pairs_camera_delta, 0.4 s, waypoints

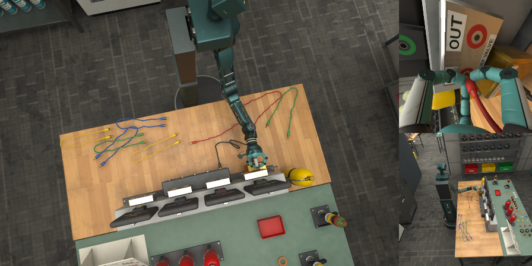R 349 208 1306, 32 91 26, 21 -34 92, 12, tips 0 -8 131, 16 9 135, -15 9 136. Base. Camera 1482, 0 -14 -99

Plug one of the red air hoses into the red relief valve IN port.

position x=+0 y=+2 z=-5 rotation rx=-0.4 ry=+0.1 rz=+0.2 grip=-12 thumb thumb_x=+0 thumb_y=+10 thumb_z=-9 index index_x=-31 index_y=-16 index_z=-37 middle middle_x=+31 middle_y=-15 middle_z=-36 | base forward=+0 left=+0 turn_left=+0.0
